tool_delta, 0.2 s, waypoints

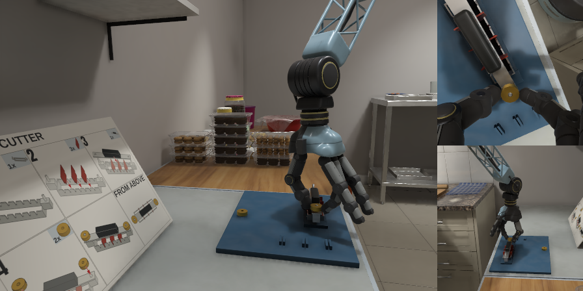R 214 264 674, 4 100 -5, 71 -6 -70, 24, tips 0 -25 176, 30 100 175, 0 23 178, -30 103 173. Camera 334, 0 19 98, 100 2 0

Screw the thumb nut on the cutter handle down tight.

R500500500500504450501t500499500i500500500m500501500r500500500
